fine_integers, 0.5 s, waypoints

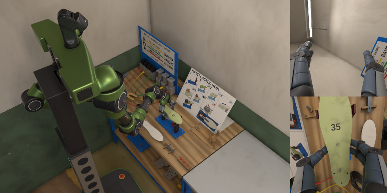R 547 14 945, 9 -24 -97, -99 -10 -7, 47, tips 0 -31 145, 12 34 147, -12 32 147. L 313 222 1290, 78 0 63, 63 0 -78, 126, tips 0 75 146, 12 -74 147, -12 -74 147. Base. Camera -202 -1108 2506, 32 62 -72, 86 -51 -6
54669,1424,94478,22203,-20246,3512,4722,0,-3137,14479,1151,3404,14677,-1151,3186,14653,31275,22188,128964,-6995,6986,-14548,12610,0,7484,14559,1151,-7361,14675,-1152,-7361,14675,0,0,0

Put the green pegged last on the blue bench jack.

54627,1441,93653,22221,-20253,3510,4798,0,-3319,14484,1152,3566,14671,-1152,3344,14656,31276,22194,128965,-6976,6993,-14552,12610,0,7484,14559,1151,-7361,14675,-1151,-7361,14675,-8,-31,0
